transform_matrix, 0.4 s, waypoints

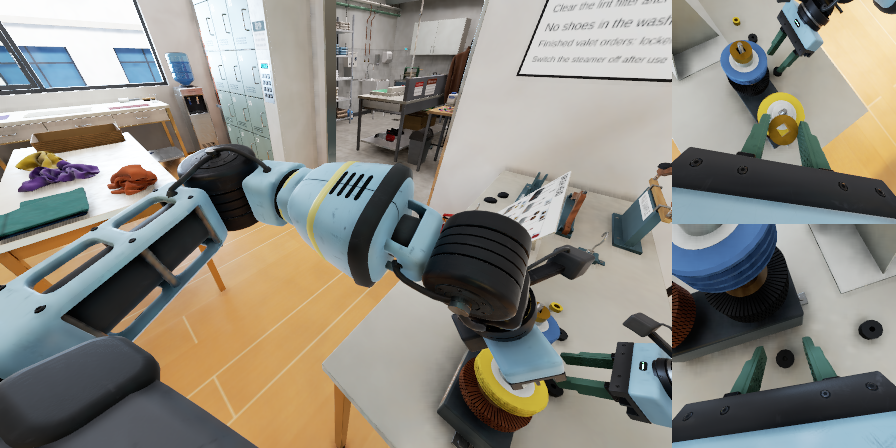R 531 -295 851, 26 51 -82, 90 -44 1, 50. L 413 -127 1012, 23 -52 -82, -91 -41 0, 37. Base. Camera 193 36 1327, 73 32 -60, 40 -92 0
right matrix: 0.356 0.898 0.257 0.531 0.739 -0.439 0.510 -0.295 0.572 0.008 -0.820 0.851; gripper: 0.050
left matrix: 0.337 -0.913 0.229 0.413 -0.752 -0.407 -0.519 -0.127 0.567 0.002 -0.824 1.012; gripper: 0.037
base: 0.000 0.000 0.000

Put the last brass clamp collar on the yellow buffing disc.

right matrix: 0.357 0.898 0.257 0.531 0.739 -0.440 0.511 -0.296 0.572 0.008 -0.820 0.851
left matrix: 0.344 -0.909 0.234 0.426 -0.751 -0.416 -0.513 -0.155 0.563 0.001 -0.826 0.997; gripper: 0.025
